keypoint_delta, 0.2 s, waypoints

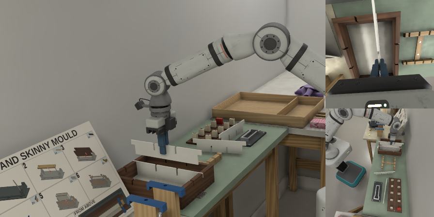R -39 541 1405, 1 100 0, 55 -1 84, 3. Camera 662, -2 27 96, 100 8 0

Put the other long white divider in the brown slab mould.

R479502466503500504498501496
